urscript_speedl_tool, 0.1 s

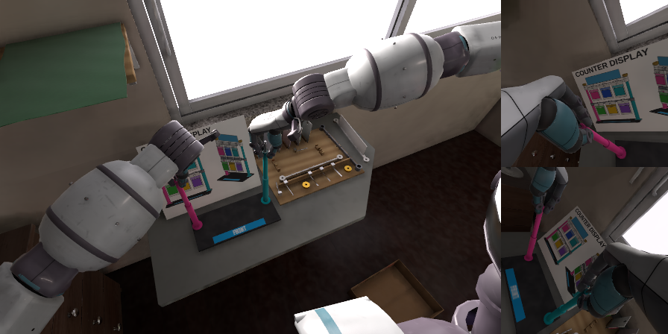R 18 574 533, 1 100 0, -86 1 51, 4, tips 20 45 153, 31 70 155, 5 69 153. L -242 575 438, 0 100 -1, 76 0 -65, 4, tips 23 -43 153, 30 -66 154, 6 -68 154. Base. Camera 865, -4 77 64, 100 5 0

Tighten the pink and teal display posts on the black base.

speedl(in_tool([0.005, 0.008, 0.004, 0.01, -0.01, 1.37]), a=5) # right
rq_move(255) # right
set_thumb([0.000, 0.000, 0.000]) # right
set_index([0.000, 0.000, 0.000]) # right
set_middle([0.000, 0.000, 0.000]) # right
speedl(in_tool([0.001, 0.005, -0.001, -0.01, 0.03, 1.32]), a=5) # left
rq_move(255) # left
set_thumb([0.000, 0.000, 0.000]) # left
set_index([0.000, 0.000, 0.000]) # left
set_middle([-0.003, 0.010, -0.006]) # left
set_base([0.000, 0.000, 0.00])
